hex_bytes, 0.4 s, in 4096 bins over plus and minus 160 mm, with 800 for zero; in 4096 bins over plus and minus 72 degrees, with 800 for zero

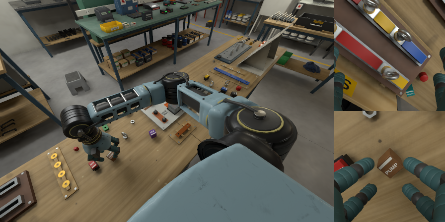R -233 496 188, 1 100 0, 96 -1 29, 33, tips 19 -25 131, 19 24 131, -19 24 131, -19 -24 131. L -481 364 -154, 0 100 0, 4 0 100, 112, tips 19 66 131, 19 -66 131, -19 -66 131, -19 66 131. Base. Head -45 51. Camera 1447, 0 78 63, 100 0 0

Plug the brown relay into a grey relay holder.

7FC7FD80F800800800B4A800800800800800800800800800800800800800800800800800800000800800800800800800800800800800800800800800800800800
